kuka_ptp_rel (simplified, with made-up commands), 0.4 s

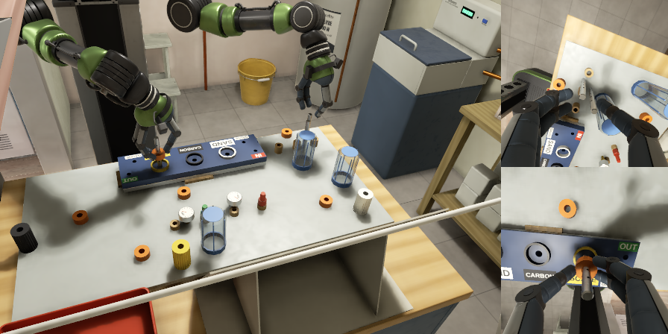R joints -36 13 81 37 -79 108, 442 119 98, 1 -1 -100, 26 -97 1, 23, tips 0 -20 145, 12 20 147, -12 21 146. L joints 50 2 102 21 -70 147, 399 544 146, 0 0 -100, 95 31 0, 34, tips 0 26 145, 12 -25 147, -12 -25 147. Torso joints 816. Base. Camera 1228 108 722, -72 23 -66, 27 96 5

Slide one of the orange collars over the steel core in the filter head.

R: PTP_REL {A1 -0.03, A2 0.31, A3 -3.21, A4 0.43, A5 2.32, A6 -1.79}
R: GRIP(8.8)
L: GRIP(34.3)
